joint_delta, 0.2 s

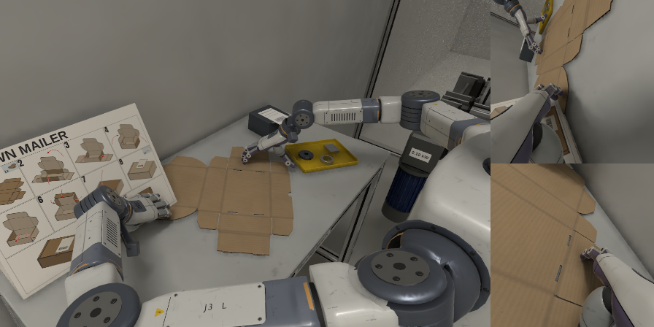R joints 78 43 -93 79 81 -48 4, 645 -212 7, -9 -7 -99, 82 55 -12, 96, tips 15 -36 106, 21 129 107, 4 137 106, -13 131 105, -30 124 84. L joints 69 50 -81 73 113 -47 -89, 654 264 10, 41 1 -91, -3 100 0, 96, tips 8 35 108, 21 -130 107, 4 -131 109, -22 -121 110, -33 -125 84. Torso joints 689. Base. Camera 41 519 675, 57 -58 -57, -68 -73 7

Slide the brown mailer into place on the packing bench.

R500493497490505490497500t500500500i499501499m499493503r500500500l500500499 L502498498497498499504500t506502498i500500500m500500500r502498499l502500500 B500500500
